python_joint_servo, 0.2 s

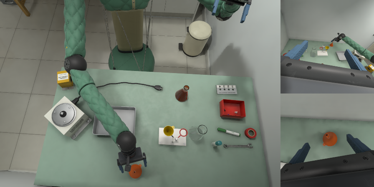R joints 64 8 -54 54 -143 67 27, 1114 -11 131, 53 9 -84, 17 -99 0, 110. L joints 11 49 36 143 -106 76 14, 551 434 541, 90 -38 -24, -38 -92 3, 110. Torso joints 784. Camera 1094 29 1149, -35 2 -94, 8 100 -1
right.servo_j([1.126, 0.147, -0.942, 0.939, -2.504, 1.177, 0.465])
right.gripper.move(0.110)
left.servo_j([0.194, 0.860, 0.623, 2.494, -1.856, 1.331, 0.253])
left.gripper.move(0.110)
torso.move(0.784)

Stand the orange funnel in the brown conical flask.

right.servo_j([1.120, 0.108, -0.955, 0.822, -2.506, 1.085, 0.433])
left.servo_j([0.195, 0.861, 0.624, 2.495, -1.855, 1.332, 0.254])
